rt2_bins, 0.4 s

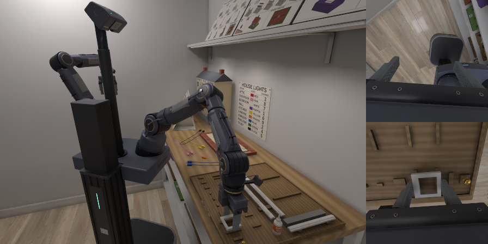R -245 -625 925, 0 0 -100, -81 -58 0, 55. L 321 310 1231, 0 0 -100, 0 -100 0, 110. Base. Camera -807 -672 1471, 89 34 -32, 34 -94 -3

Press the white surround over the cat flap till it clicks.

0 150 130 141 128 128 128 151 128 128 128 128 128 128 0 128 128 128
